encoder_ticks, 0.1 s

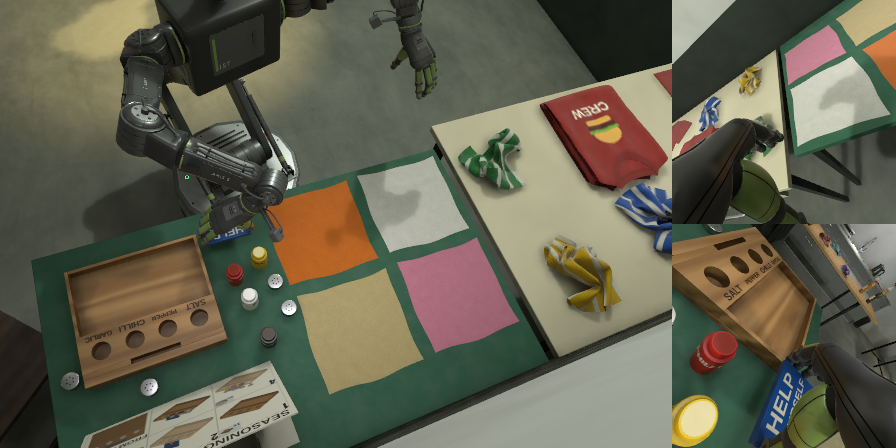R joints 111 29 -120 76 97 -111 141, 504 -284 77, -14 3 -99, -26 -97 1, 96, tips 15 -12 123, 21 109 122, 4 109 125, -12 103 122, -28 101 104. L joints 101 76 -69 118 83 -89 41, 430 330 206, 0 0 -100, -100 0 0, 96, tips 15 12 123, 21 -106 124, 4 -106 125, -13 -107 122, -28 -104 102. Torso joints 284. Base. Camera 1006 -482 1216, -29 34 -89, 59 80 11
3307,2374,685,2915,3152,781,3656,96,15,-12,123,21,109,122,4,109,125,-12,103,122,-28,101,104,3201,2908,1258,3390,2987,1034,2518,96,15,12,123,21,-106,124,4,-106,125,-13,-107,122,-28,-104,102,284,0,0,2048

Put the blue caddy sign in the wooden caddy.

3332,2377,678,2917,3163,774,3644,91,14,3,126,21,97,126,4,100,126,-12,102,122,-28,102,104,3200,2910,1257,3392,2986,1036,2518,96,15,12,123,21,-106,124,4,-106,125,-13,-107,122,-28,-104,102,285,0,0,2048
